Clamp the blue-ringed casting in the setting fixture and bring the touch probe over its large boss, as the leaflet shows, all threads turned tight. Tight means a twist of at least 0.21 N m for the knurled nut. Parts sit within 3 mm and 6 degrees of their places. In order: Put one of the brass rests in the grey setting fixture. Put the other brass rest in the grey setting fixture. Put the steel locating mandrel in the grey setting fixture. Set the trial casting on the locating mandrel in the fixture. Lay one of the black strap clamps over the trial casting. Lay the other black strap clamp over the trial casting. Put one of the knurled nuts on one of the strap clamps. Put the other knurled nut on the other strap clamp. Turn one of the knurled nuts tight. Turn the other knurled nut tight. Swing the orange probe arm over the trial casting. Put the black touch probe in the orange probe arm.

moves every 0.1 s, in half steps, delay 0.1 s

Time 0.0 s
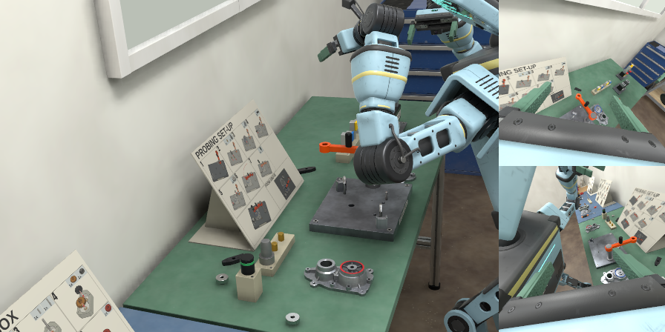C524 R618622725464539415410510543110e678665786 L544605649468550581591494540110e553644565

hold
B500501501
B500505505
B501510509
B501515514
B501520519
B501524523
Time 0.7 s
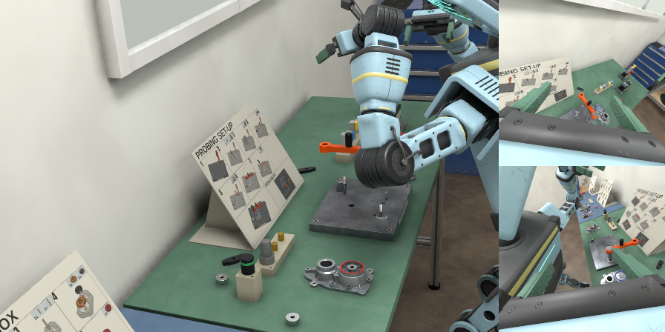C524 R614622722466539414409510541110e672665784 L542604644466550580590494543110e553644560

B501527526
B501530529
B501533532
B501535533
B501537535
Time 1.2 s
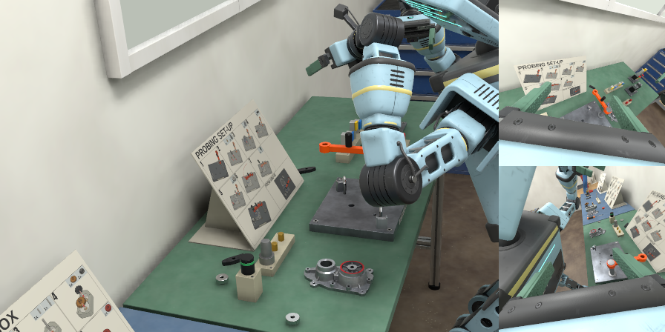C524 R597622705475539411405510531110e648666773 L533605620458550576586494552110e553644538

B501537536
B501537536
B501536535
B502535533
B502533532
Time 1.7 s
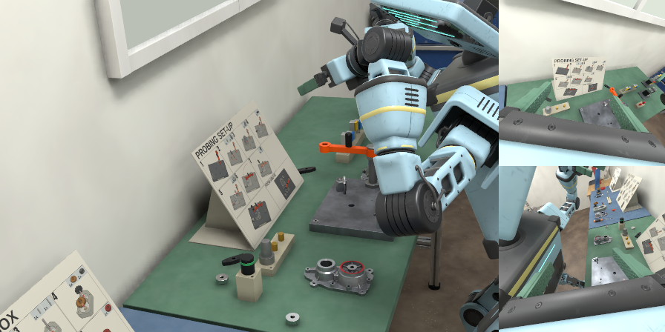C524 R577622680487539409402510518110e619665754 L525605587448550570578494562110e555644509

B501531530
B501528526
B501524522
B501520519
B501515515
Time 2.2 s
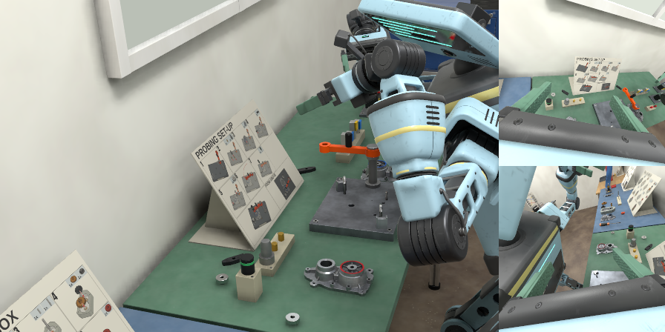C524 R563622658497539408401510508110e597665737 L521605560441550564571494570110e560644486

B500510510
B500505505
hold
hold
hold
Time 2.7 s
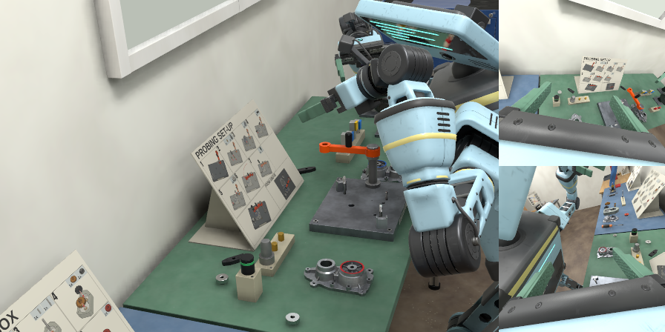C524 R560622651500539408401510504110e591665731 L521605552439550562569494573110e562644479

hold
hold
hold
R495506501504504498500
R484516500509512494500
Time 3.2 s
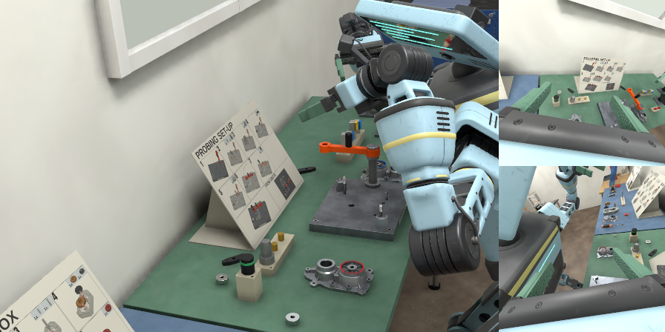C524 R560622652500539408401510505110e591665731 L521605553439550562569494573110e562644479

R473526502515520490500e513480517
R464536506519530488500e519472526
R456544515523538486500e525466529
R448554527525546485500e527464528
R442558542527554486500e536456533
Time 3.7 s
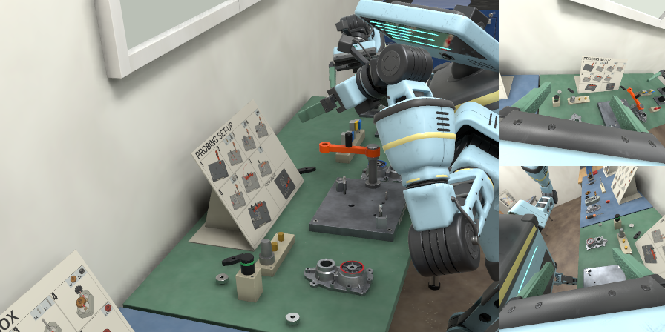C524 R552630653485552416405517528110e595660736 L521605553439550562569494573110e562644479

R439564559527560486500e542454535
R441562579526564488500e550452537
R445558595523568493500e555454536
R452554611521570496500e560456532
R463546620519568500500e564458529
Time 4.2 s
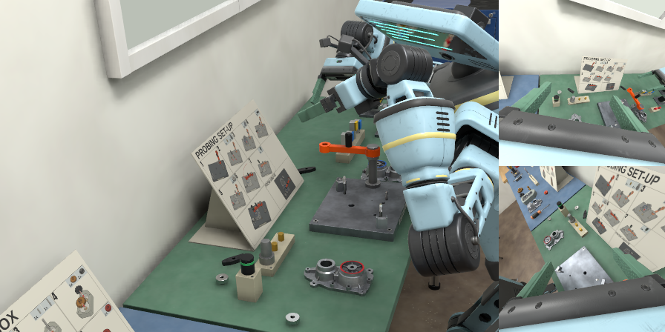C524 R536646670453572449438514577110e606648745 L521605553439550562569494573110e562644479

R473540626514564504500e566466526
R484536626512562507500e566470521
R495526621510556511500e562476517
R502520609508548510500e559482515
R508518596505542510500e552488510
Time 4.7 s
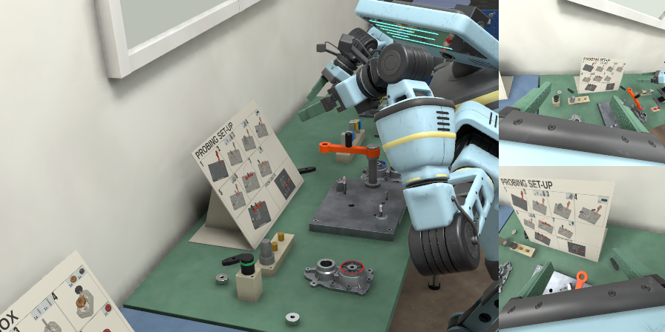C524 R529657703432573493491502600110e624639752 L521604553439550562569494573110e562644479

R510510583503536511500e545488506
R512512566502526508500e539492505
R510506546503518507500e528492503
R507502527502512504500
R503504514
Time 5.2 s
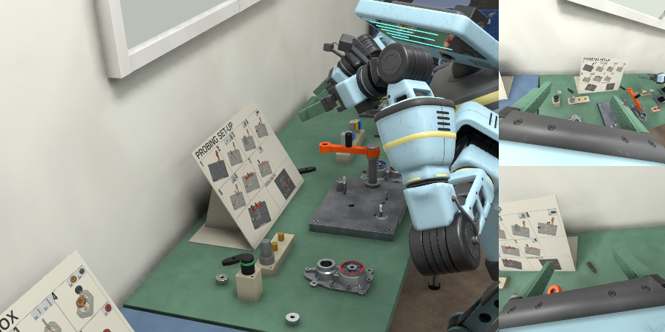C524 R531660723428567515521500598110e636637754 L521604553439550562569494573110e562644479

R500500504500502500500
hold
hold
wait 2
L497502501
L495504501501498498500
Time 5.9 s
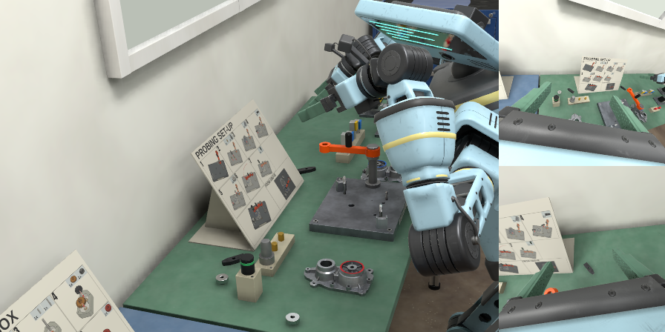C524 R531660725428567517523500597110e636637754 L521605553439550562569494573110e562644479

L492508502502498497500
L488512504500498496500
L485516505501496494500e492504505
L484518507502494492500e486508508
L482522510502494492500e485508510
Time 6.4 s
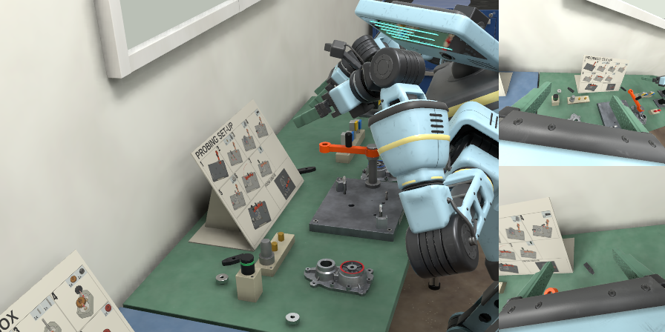C524 R531660725428567517523500597110e636637754 L518608554439551561566490574110e561645480

L478524513502494492500e490510505
L476526513502494489500e486508508
L475530515502494489500e481512512
L474532519502494489500e481512512
L474536524502494489500e480512514
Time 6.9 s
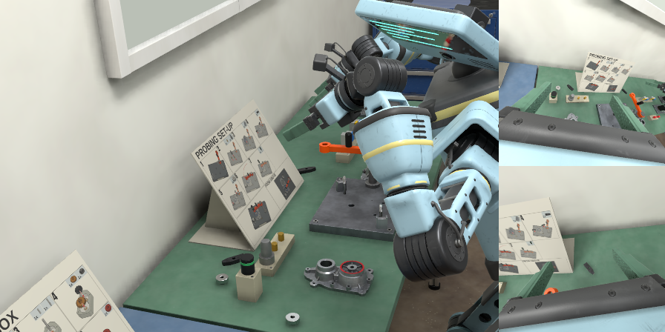C524 R531660725428567517523500597110e636637754 L512615557441556558560483578110e557647482

L475536527500492488500e477508514
L475538529499492490500e480504514
L478540533499494490500e479506515
L478542536499494490500e474510519
L480542537497494489500e474504519
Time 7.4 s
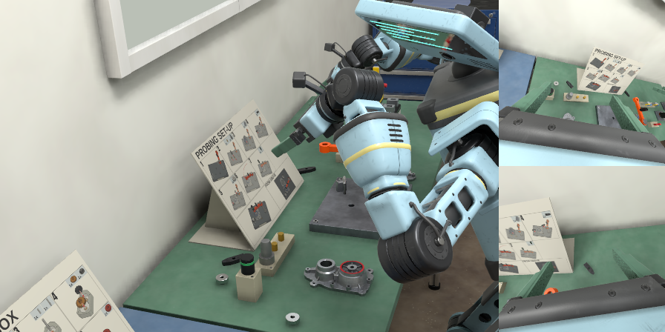C524 R531660725428567517523500597110e636637754 L505625565443562555553477581110e552649486

L481540540496494491500e473500521
L484540542495494492500e473500521
L486542543494494494500e473500521
L489542542494494494500e475496522
L491540541494494494500e476494520
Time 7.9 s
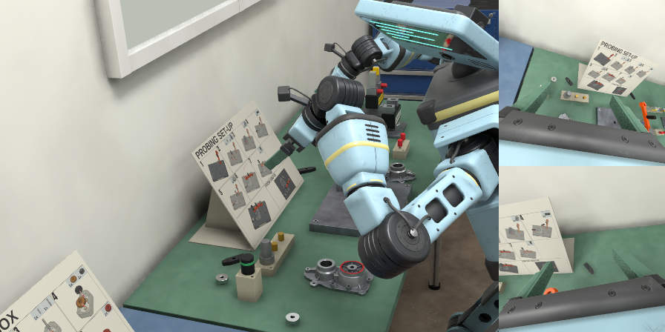C524 R531661725428567517523500597110e636637754 L499637575445568548546476586110e544650492

L492538540493494496500e478488522
L494538541492496498500e477488523
L496534537491496499500e478488522
L498536534490496501500e478486524
L497532531492496502500e482484522
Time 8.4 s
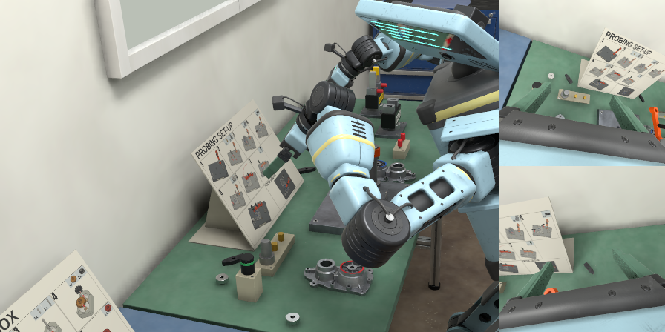C524 R531661725428567517523500597110e636637754 L497647586445573541541481589110e537647498

L499532529492496502500e483482520
L499530525492496502500e485482517
L499528521491496504500e486482520
L499524518491496504500e487480518
L501524514492496505500e491478515
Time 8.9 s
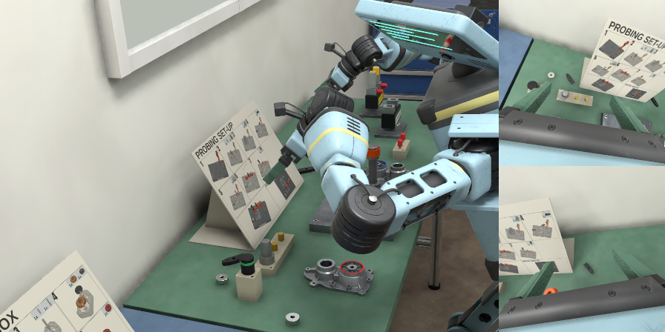C524 R531660725428567517523500597110e636637754 L497656593442575532538490592110e533643503

L500522512492496505500e491484515
L499518509493498503500e493488512
L498516508493498503500e493486512
L499514506495498504500e495488509
L500510504496498502500e496490507
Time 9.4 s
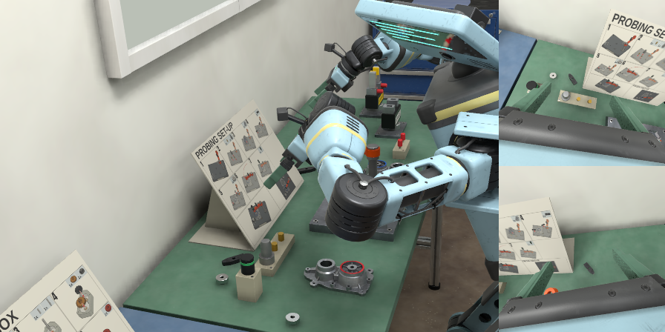C524 R531661725428567517523500597110e636637754 L496661596439575525535497594110e530638507

L499508502496498502500e498488503
L499508502e498494503
Le500494504
hold
L500500500499500502500
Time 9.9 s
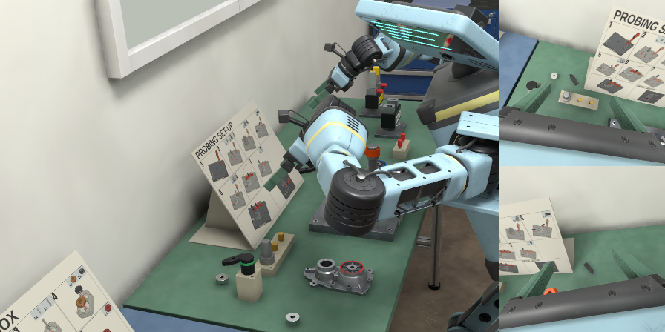C524 R531660725428567517523500597110e636637754 L496663596437574523534500594110e529636508

hold
L500500500
hold
E494498
E473493
E441485
E407476
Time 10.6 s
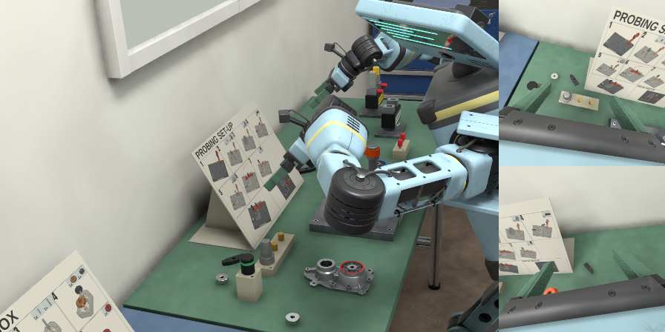C524 R531660725428567517523500597110e636637754 L496663596437574523534500594110e529636509

E380469
E366466
E368466
E385470
E415478
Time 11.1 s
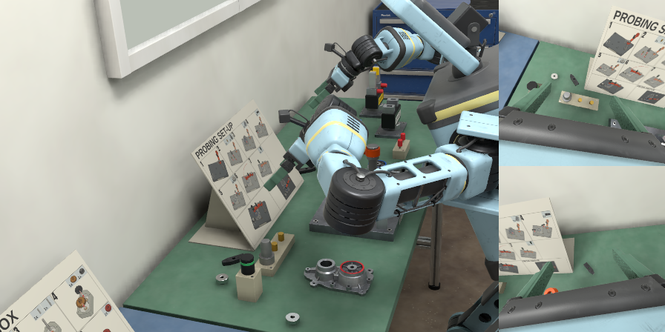C524 R531660725428567517523500597110e636637754 L496663596437574523534500594110e529636509

E450487
hold
hold
hold
hold
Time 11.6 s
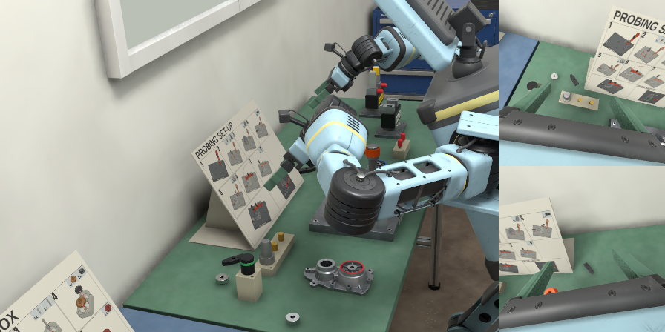C524 R531660725428567517523500597110e636637754 L496663596437574523534500594110e529636509

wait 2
L501516502499498498460
L503534503501498497460
L507558506501498497460
L507578508499496498460
L510590509499496498460
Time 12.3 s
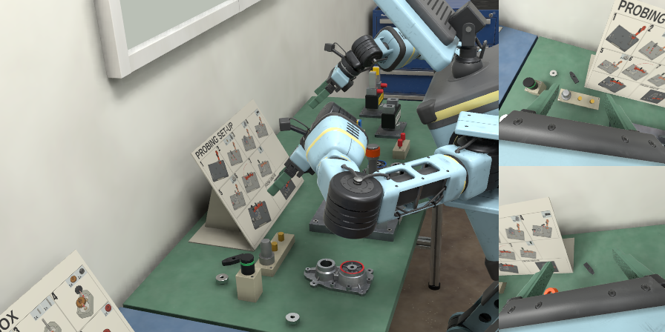C524 R531660725428567517523500597110e636637754 L497670597438575522533499595076e529639509

L511592511501496497500e493536514
L511590511501496497500e493534514
L510584509499496498500e493538514
L507566506e496534510
L506544504e498520505
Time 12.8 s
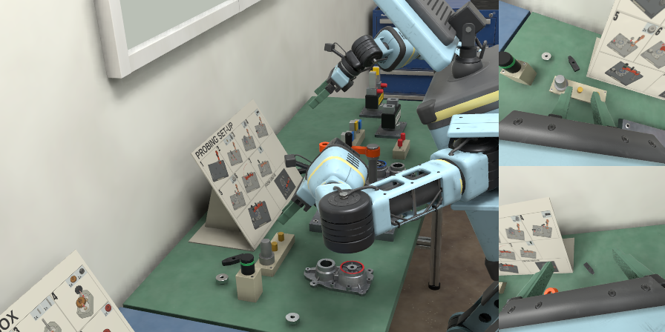C524 R531660725428567517523500597110e636637754 L499694599438576519529499596036e527649513

L503522503
hold
hold
hold
L489516500501498497500
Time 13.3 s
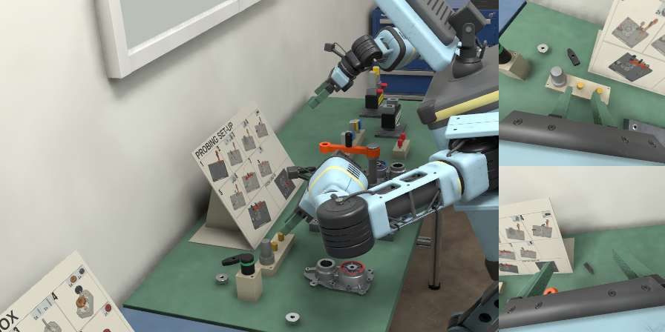C524 R531660725428567517523500597110e636637754 L500700600438577519528500596036e526652514

L478534505
L467548509500500500500
L460552512
L473548507
L490534502
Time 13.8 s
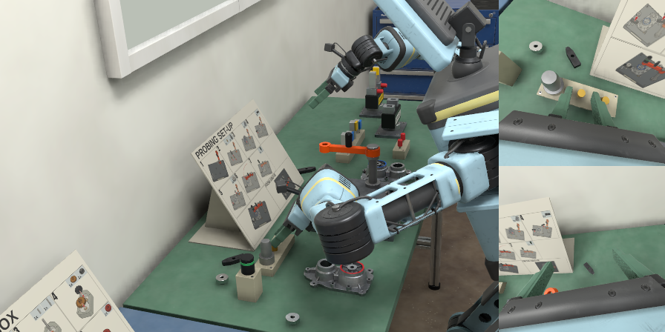C524 R531660725428567517523500597110e636637754 L492710602439577518528499596036e526656516

L498516501
hold
hold
L502500499500500500471
hold
hold
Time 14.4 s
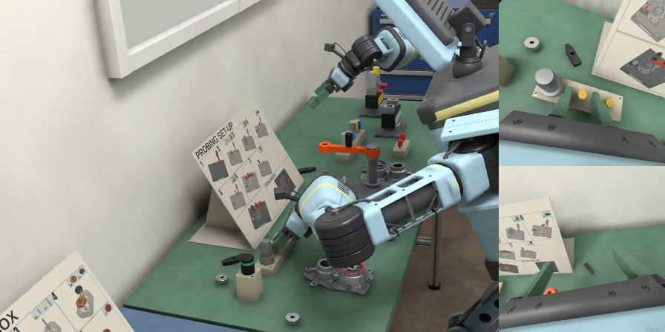C524 R531660725428567517523500597110e636637754 L492714602439577518528499596030e526659517

hold
L500498500
L500482500
L502464504500502500500e497476497
L513460512500510500500
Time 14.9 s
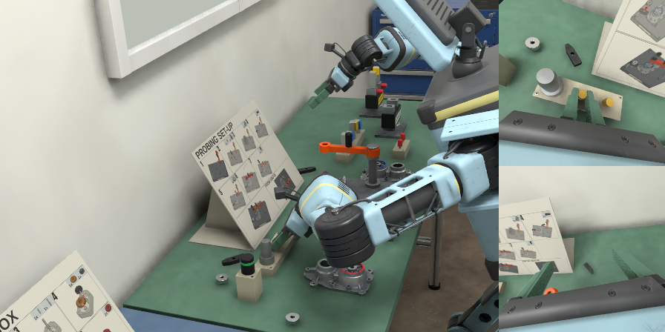C524 R531660725428567517523500597110e636637754 L492712602439577518528499596014e526658516

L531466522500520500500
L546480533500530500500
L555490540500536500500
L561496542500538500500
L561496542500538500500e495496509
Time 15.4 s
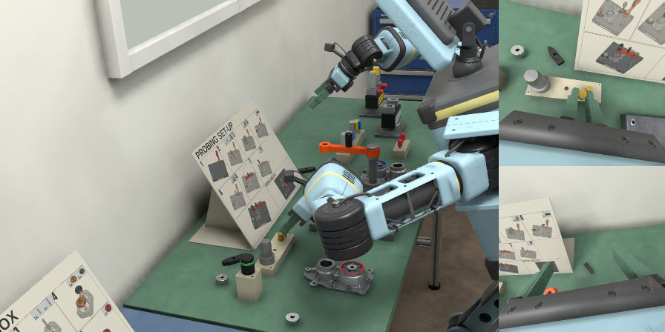C524 R531660725428567517523500597110e636636754 L501705609444577531547499588014e525654516

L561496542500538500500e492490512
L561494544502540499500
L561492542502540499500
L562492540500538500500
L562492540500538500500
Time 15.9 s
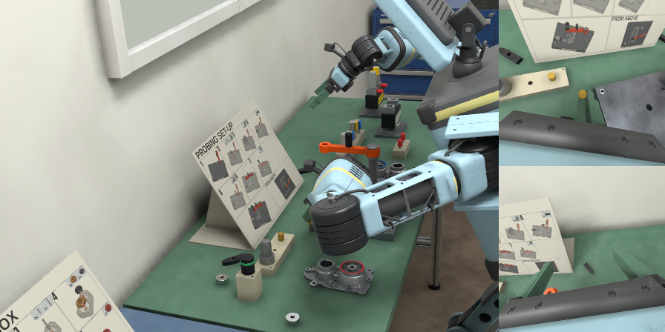C524 R531660725428567517523500597110e636637754 L517704621458576549576499566014e524653519

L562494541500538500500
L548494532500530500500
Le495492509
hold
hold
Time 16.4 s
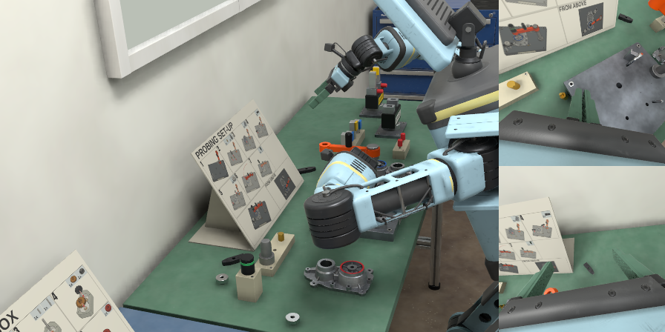C524 R531660725428567517523500597110e636637754 L530702629473576558591499542003e521653525

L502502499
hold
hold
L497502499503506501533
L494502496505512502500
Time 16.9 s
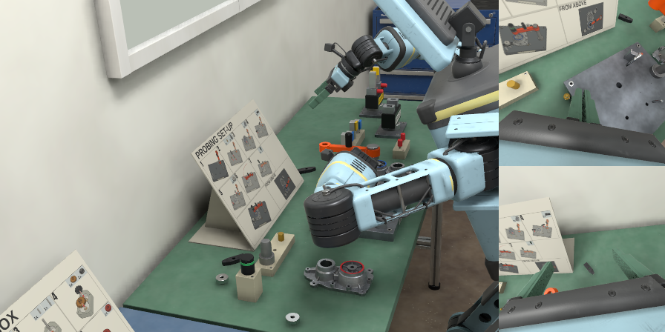C524 R531660725428567517523500597110e636637754 L530702629473576558590499543003e521653525

L491504493507520501500
L490506491508526503500
L488508492510530504500
L487508490512532502500
L487508490513534501500
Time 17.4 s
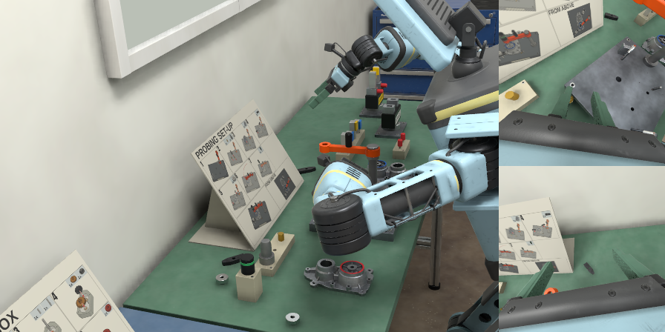C524 R531660725428567517523500597110e636637754 L528703628483572568597500524036e525652516

L489506489513534501500e511470478
L492506490511530500500e503460490
L490504491509524501500e501470497
L491506493507522501500e501490497
L493504492508522499500e505514491
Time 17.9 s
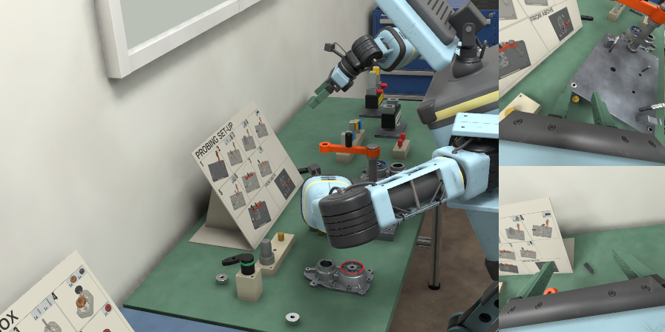C524 R531660725428567517523500597110e636636754 L525705625503563577600499497036e528645511

L493506492508524499500e508536488
L493504492510526498500
L494504490512528497500
L494504490511526495500
L494502492509522496500
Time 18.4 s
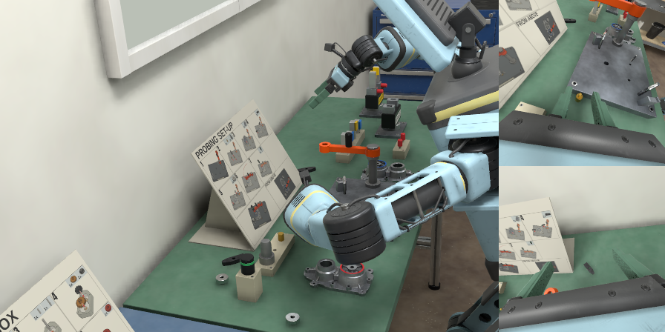C524 R531660725428567517523500597110e636637754 L522706623521557580597500475036e530654508

L497502497506514500500
L499500498503506501500
L500500500500502500500
hold
hold
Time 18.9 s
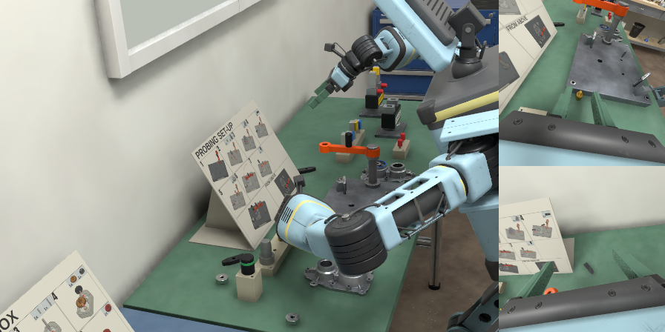C524 R531660725428567517523500597110e636637754 L521706621531553579593500464036e530658509

L506516510500500500490
L511530521
L512542525
L509544522
L505542513
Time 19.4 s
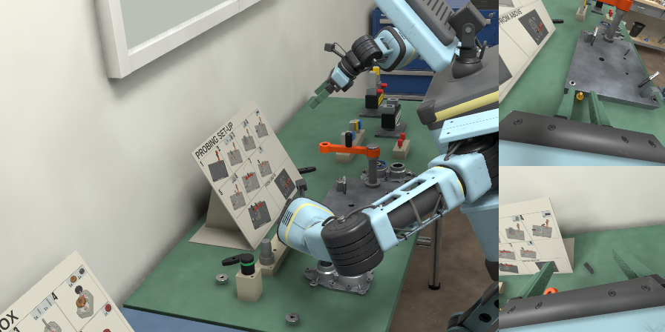C524 R531660725428567517523500597110e636637754 L523712625531553579593500464026e529661512

L502532506
hold
L502506499
hold
L500502500500500500480
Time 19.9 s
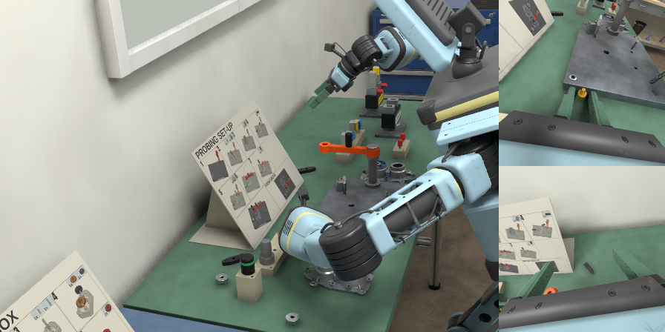C524 R531660725428567517523500597110e636637754 L523719627531553579593500464026e528665515

hold
hold
hold
L500496500
L500482500498498501500
